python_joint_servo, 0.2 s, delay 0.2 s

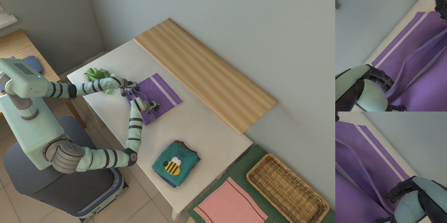R joints 47 24 -37 88 41 -92 76, 585 -106 28, 3 0 -100, 100 -2 3, 41, tips 13 12 105, 18 65 105, 4 66 106. L joints 42 12 -25 88 33 -95 64, 579 85 28, 1 0 -100, -100 2 -1, 37, tips 13 -14 104, 17 -64 105, 4 -64 105. Torso joints 230. Base. Camera 170 -743 1276, 33 39 -86, 77 -64 0
right.servo_j([0.816, 0.423, -0.651, 1.544, 0.721, -1.600, 1.325])
right.gripper.move(0.041)
right.move_thumb(0.013, 0.012, 0.105)
right.move_index(0.018, 0.065, 0.105)
right.move_middle(0.004, 0.066, 0.106)
left.servo_j([0.726, 0.210, -0.438, 1.533, 0.579, -1.664, 1.121])
left.gripper.move(0.037)
left.move_thumb(0.013, -0.014, 0.104)
left.move_index(0.017, -0.064, 0.105)
left.move_middle(0.004, -0.064, 0.105)
torso.move(0.230)
base.move(0.000, 0.000, 0.000)

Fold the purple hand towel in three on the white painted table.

right.servo_j([0.891, 0.403, -0.584, 1.448, 0.939, -1.746, 1.287])
right.gripper.move(0.025)
right.move_thumb(0.013, 0.020, 0.104)
right.move_index(0.018, 0.057, 0.104)
right.move_middle(0.004, 0.057, 0.106)
left.servo_j([0.859, 0.214, -0.394, 1.389, 0.834, -1.862, 1.155])
left.gripper.move(0.026)
left.move_thumb(0.013, -0.020, 0.104)
left.move_index(0.017, -0.058, 0.105)
left.move_middle(0.004, -0.058, 0.105)
